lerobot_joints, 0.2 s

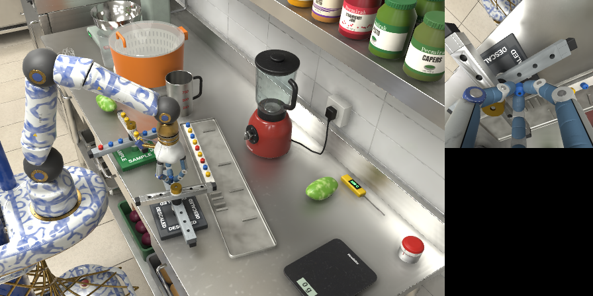R joints 26 7 -4 111 1 62 -50, 388 -190 140, 0 0 -100, 94 33 0, 11, tips 0 -13 146, 13 8 146, -11 6 146. Torso joints 522. Base. Camera 27 -1113 1107, 38 65 -65, 87 -49 2
{"j1.pos": 25.9, "j2.pos": 7.1, "j3.pos": -4.5, "j4.pos": 111.2, "j5.pos": 0.6, "j6.pos": 61.8, "j7.pos": -50.1, "grip.pos": 8, "thumb_x.pos": 0.0, "thumb_y.pos": -13.4, "thumb_z.pos": 146.0, "index_x.pos": 13.4, "index_y.pos": 7.7, "index_z.pos": 145.8, "middle_x.pos": -10.9, "middle_y.pos": 5.9, "middle_z.pos": 146.4, "t1.pos": 522.1, "forward.pos": 0.0, "left.pos": 0.0, "turn_left.pos": 0.0}

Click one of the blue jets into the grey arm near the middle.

{"j1.pos": 25.8, "j2.pos": 9.0, "j3.pos": -4.5, "j4.pos": 113.9, "j5.pos": 0.6, "j6.pos": 57.4, "j7.pos": -50.0, "grip.pos": 0, "thumb_x.pos": 0.0, "thumb_y.pos": -5.4, "thumb_z.pos": 142.5, "index_x.pos": 2.9, "index_y.pos": 1.8, "index_z.pos": 140.4, "middle_x.pos": 0.1, "middle_y.pos": -0.6, "middle_z.pos": 140.4, "t1.pos": 522.1, "forward.pos": 0.0, "left.pos": -0.1, "turn_left.pos": 0.0}
